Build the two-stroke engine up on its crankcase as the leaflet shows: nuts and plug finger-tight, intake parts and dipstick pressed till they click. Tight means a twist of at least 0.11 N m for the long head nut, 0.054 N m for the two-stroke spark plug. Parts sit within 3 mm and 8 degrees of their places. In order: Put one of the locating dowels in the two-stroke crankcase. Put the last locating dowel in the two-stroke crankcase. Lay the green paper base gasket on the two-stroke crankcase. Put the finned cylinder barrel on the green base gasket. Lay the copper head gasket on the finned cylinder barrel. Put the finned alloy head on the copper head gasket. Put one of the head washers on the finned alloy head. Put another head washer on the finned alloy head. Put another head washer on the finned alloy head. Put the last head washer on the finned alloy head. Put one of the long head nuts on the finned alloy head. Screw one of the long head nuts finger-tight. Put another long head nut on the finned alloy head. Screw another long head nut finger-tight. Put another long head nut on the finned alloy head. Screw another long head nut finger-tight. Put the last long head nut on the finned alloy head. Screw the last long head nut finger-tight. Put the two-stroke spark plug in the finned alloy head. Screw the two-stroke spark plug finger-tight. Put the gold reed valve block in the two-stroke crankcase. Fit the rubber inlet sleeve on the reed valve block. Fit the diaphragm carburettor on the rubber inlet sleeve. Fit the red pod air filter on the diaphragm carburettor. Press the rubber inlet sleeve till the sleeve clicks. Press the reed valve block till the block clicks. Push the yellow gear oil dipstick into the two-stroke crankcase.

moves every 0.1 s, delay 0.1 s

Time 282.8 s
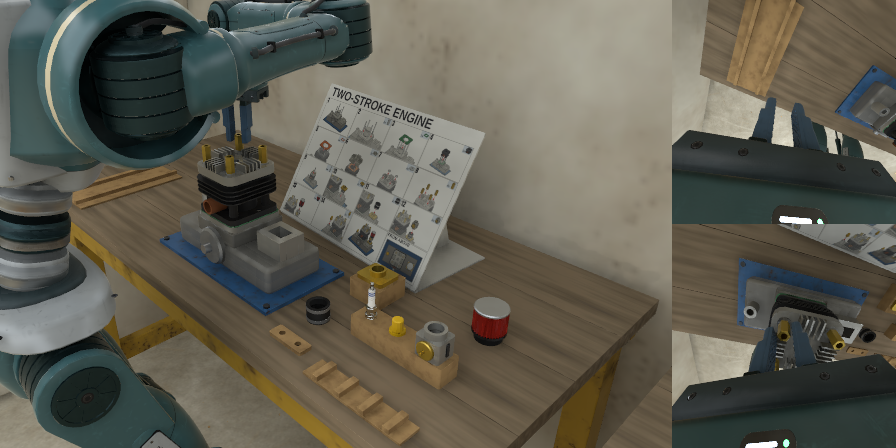C528 R453606526500600500600500496021e499546467 L376599581500600500583500445022e312551543

R500500500500442500500e500501500
R500500500500442500500
R500500500500441500500
R500500500500441500500e499500501
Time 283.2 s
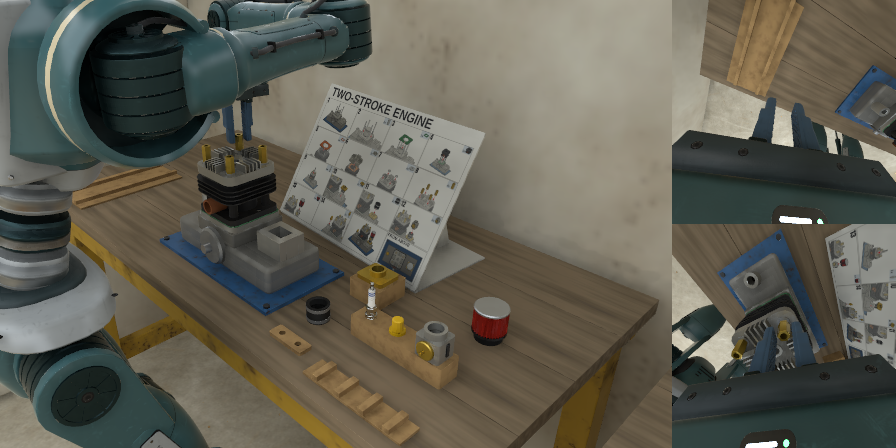C528 R453606526500600500576500566021e499547467 L376599581500600500583500445022e312550543

R500500500501441500500
R500500500501441500500
R500500500500441500500
R500500501500441500500e500500500
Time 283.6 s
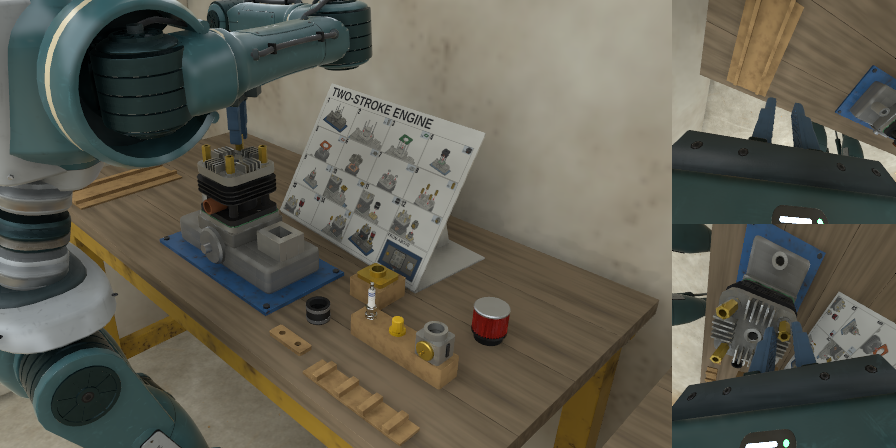C528 R453606526500600500498500600021e499547467 L376599581500600500583500445022e312550543

R500500501501442500500
R500500500501442500500
R500500499500441500500e500499500 Le500500501
R500500500500448500500
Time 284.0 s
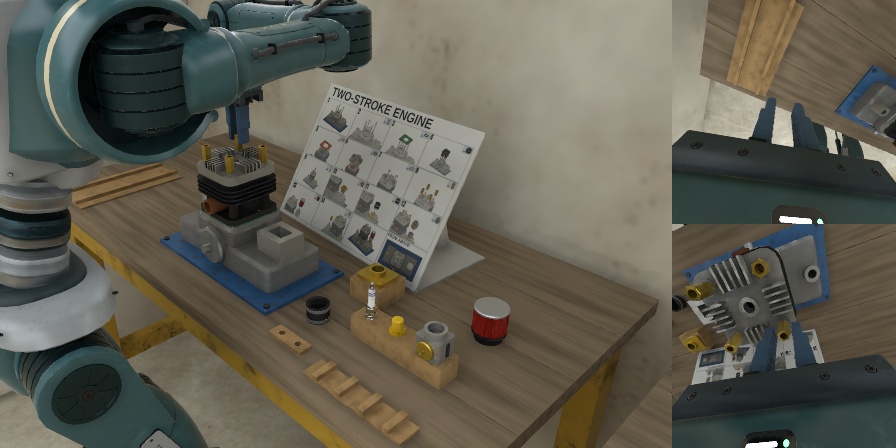C528 R453606526500600500422500563021e499547467 L376599581500600500583500445022e312550543

R500500500500459500500
R500500500500474500479
hold
R500500500501498500500
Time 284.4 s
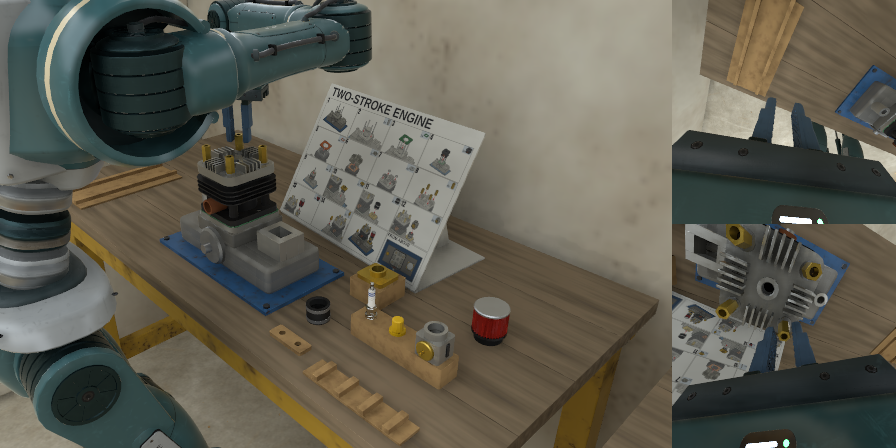C528 R453606526500600500401500515014e499548467 L376599581500600500583500445022e312550543

hold
R500500500500507500500
R500500500500518500500
R500500500500533500500e500498499
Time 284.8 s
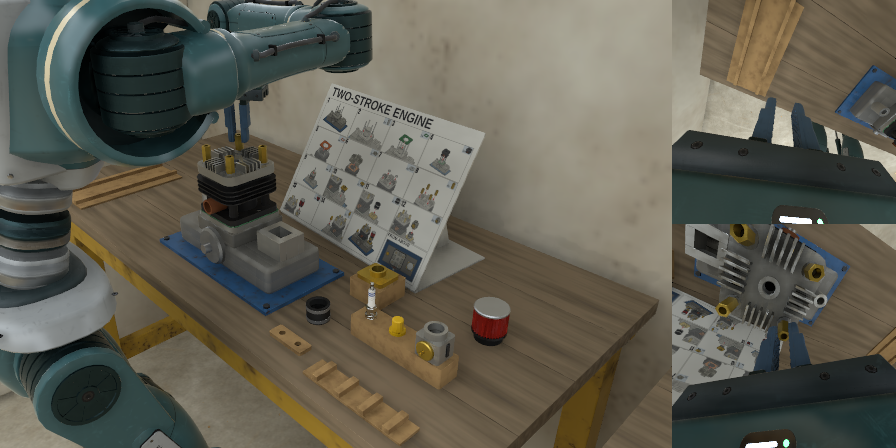C528 R453606526500600500403500522013e499548467 L376599581500600500583500445022e312550543

R500500500500547500500
R500500500500555500500
R500500500500558500500e498498502
R500500500499559500500
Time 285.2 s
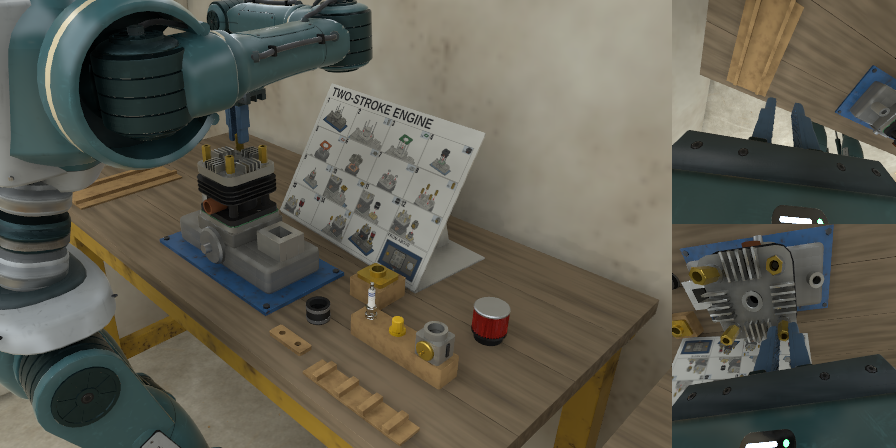C528 R453606526500600501441500580013e499547467 L376599581500600500583500445022e312550543

R500500500500558500500
R500500500500559500500e499498501
R500500500500558501500
R500500500500559500500
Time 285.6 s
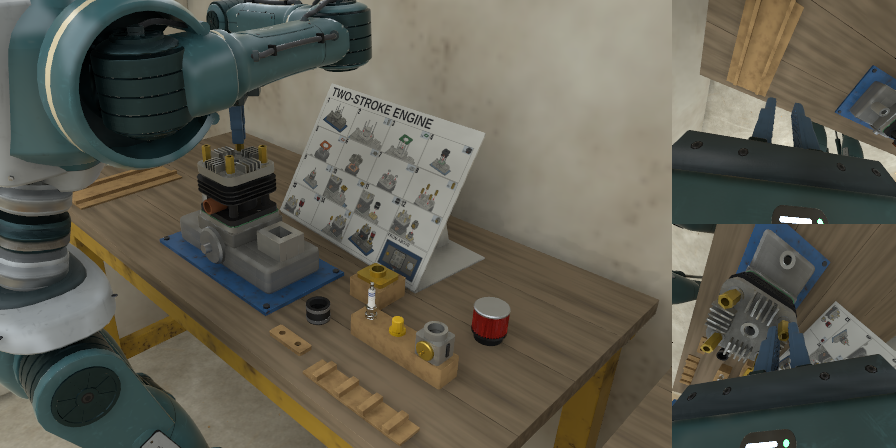C528 R453606526501600500523500597013e499547467 L376599581500600500583500445022e312550543

R500500500500559500500e499499501
R500500500500558501500
R500500500500560500500e499496501
R500500500500560500500 Le500503499
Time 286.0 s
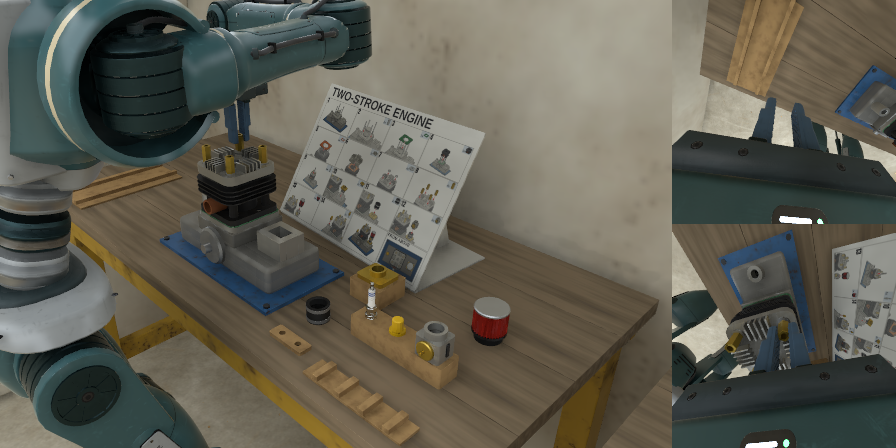C528 R453606526501600500589500545013e499546467 L376599581500600500583500445022e312549543

R500500500500558501500
R500500500500559501500e500497500
R500500500500558500500
R500500500500558500500
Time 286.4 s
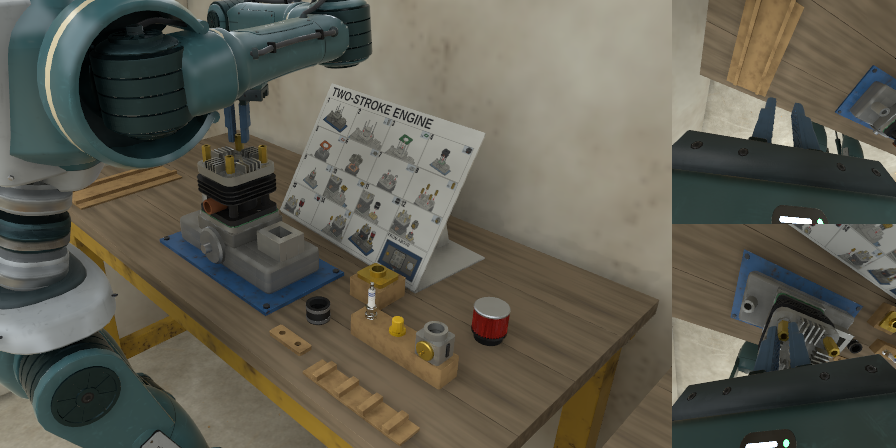C528 R453606526500600500592500460013e499545467 L376599581500600500583500445022e312551543

R500500500500559501500
R500500500500559500500e499497501
R500500500500559500500
R500500500500559500500
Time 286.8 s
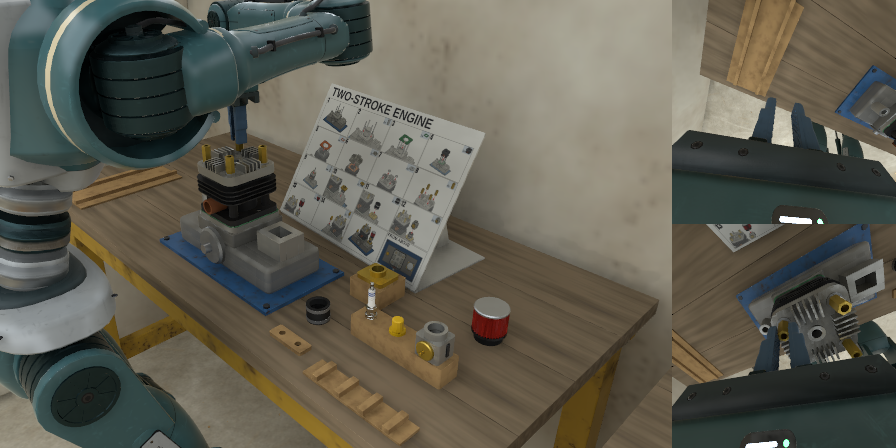C528 R453606526500600500529500404013e499544467 L376599581500600500583500445022e312550543

R500500500500559500500e500497500
R500500500500553501500
R500500500500541500500
R500500500500525500500
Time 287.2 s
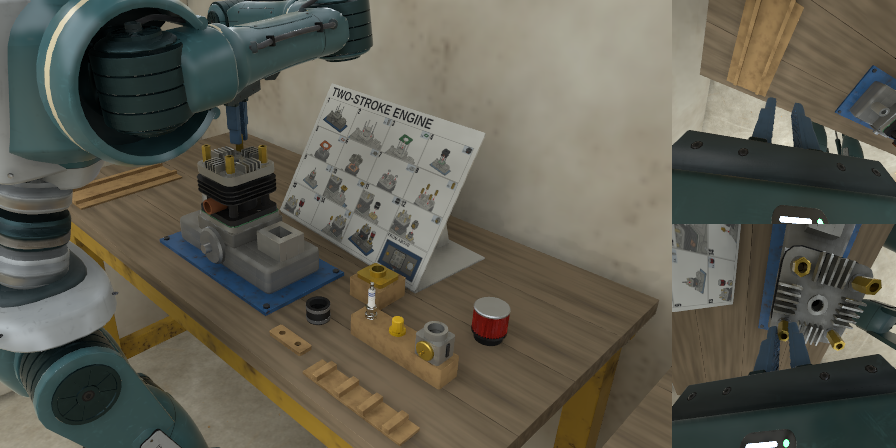C528 R453606526500600500451500413013e499544467 L376599581500600500583500445022e312550543

R500500500500511500500
hold
hold
R500500500500500500514
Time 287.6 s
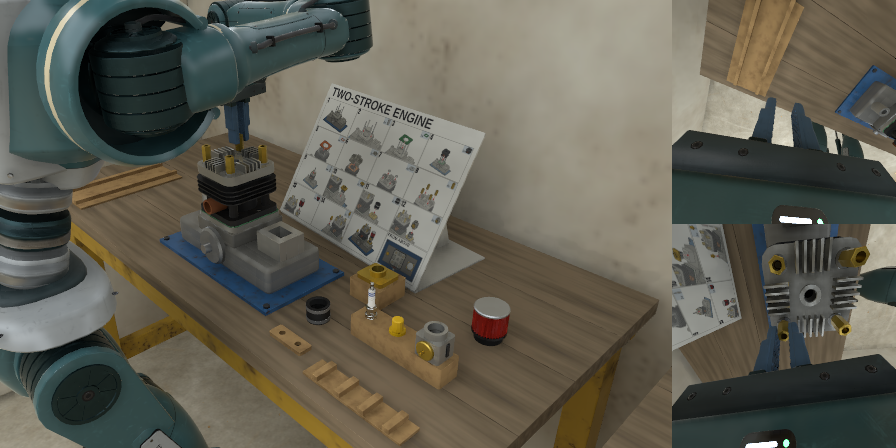C528 R453606526500600500437500422013e499544467 L376599581500600500583500445022e312550543

R500500500500500500508
hold
hold
R500500500500498500500
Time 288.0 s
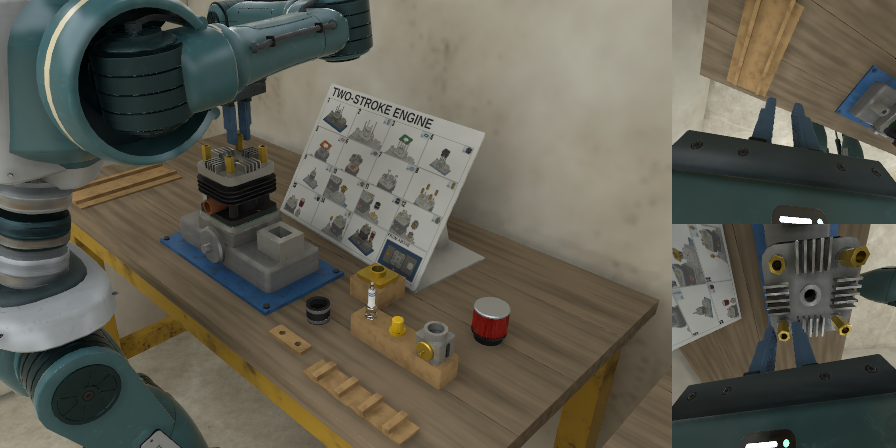C528 R453606526500600500437500422021e499544467 L376599581500600500583500445022e312550543

R500500500500488500500e500496499
R500500500500476500500
R500500500500461500500
R500499500500450500500
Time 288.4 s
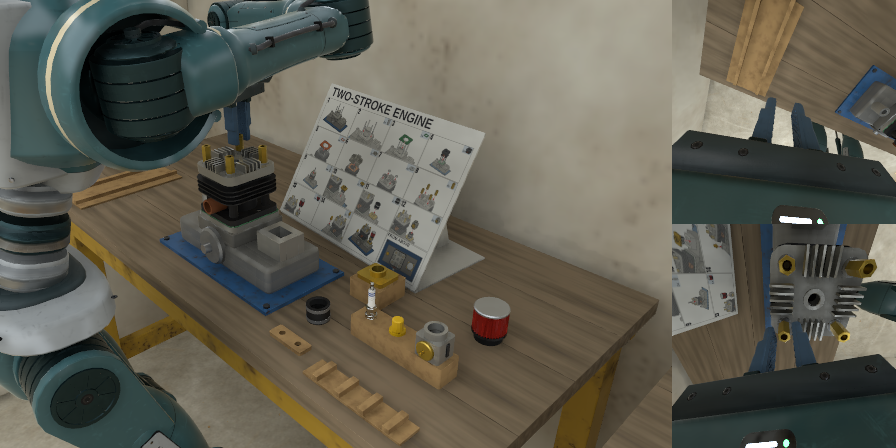C528 R453606526500600500459500409021e499544467 L376599581500600500583499445022e312551543

R500500500500445500500e501502499
R500501500500444500500
R500501500500443500500
R500500500500443500500e501501499
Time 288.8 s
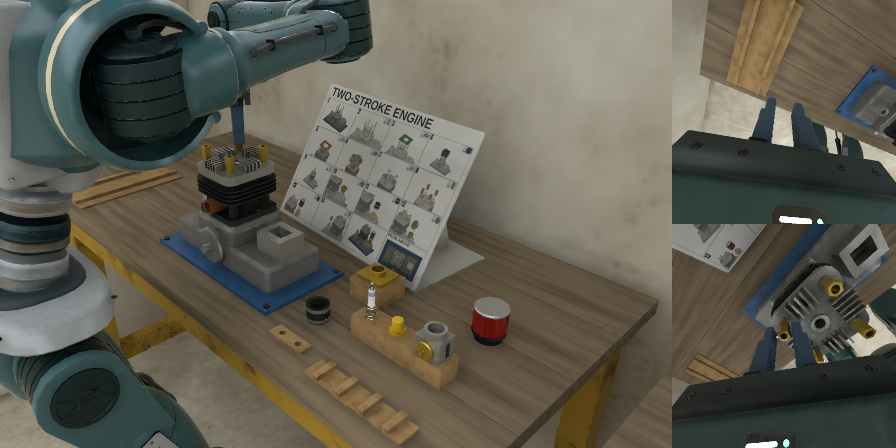C528 R453606526500600500538500407021e499545467 L376599581500600500583500445022e312551543

R500499500500443500500
R500500500500444500500
R500501500500443500500
R500500501500444500500e499499501
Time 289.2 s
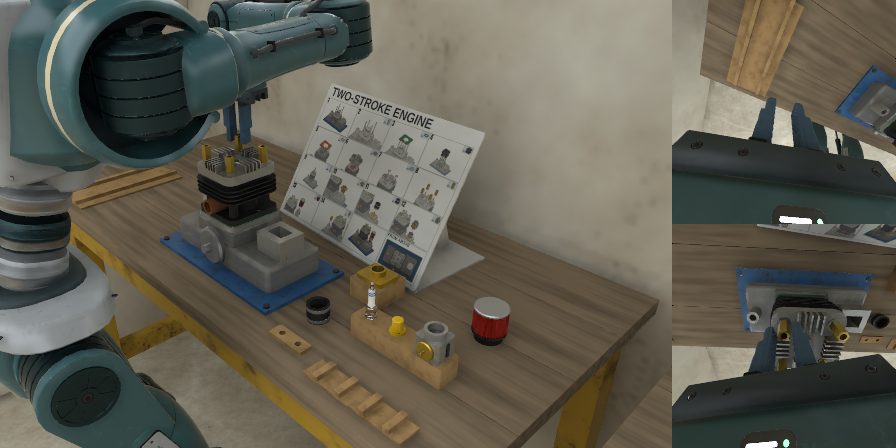C528 R453606526500600500594500467021e499546467 L376599581500600500583500445022e312551543

R500500500500444500500
R500500500500444500500
R500500500500443500500
R500500500501444500500e500500500
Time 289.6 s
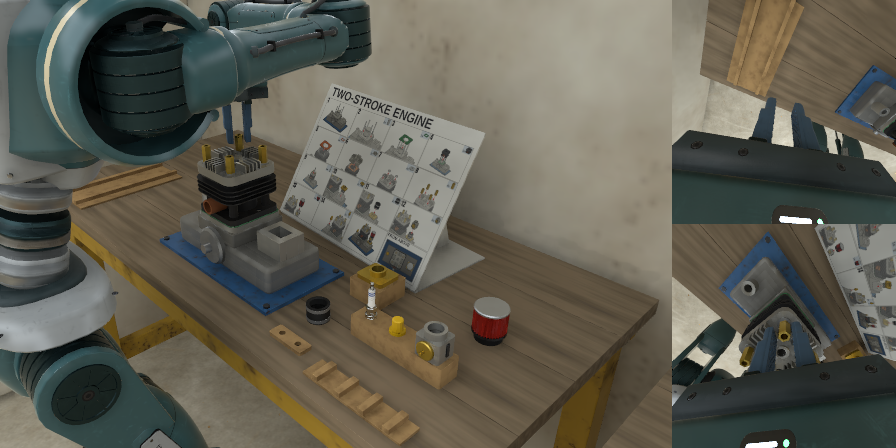C528 R453606526500600499582500557021e499547467 L376599581500600500583500445022e312550543

R500500500501444500500
R501500500500444500500
R500500500500444500500e499499501
R500500500500445500500
